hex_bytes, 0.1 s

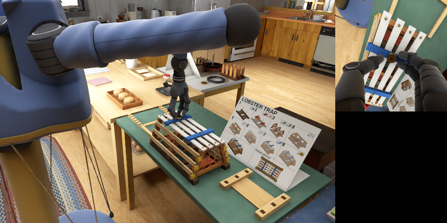R 62 590 1144, 2 100 3, 58 -3 81, 36, tips 0 -31 177, 15 28 178, -15 28 178. Camera 1575, 1 45 89, 100 -1 0

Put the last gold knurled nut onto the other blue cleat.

7DB85C77A80280478EBE3800800800800800800800800800
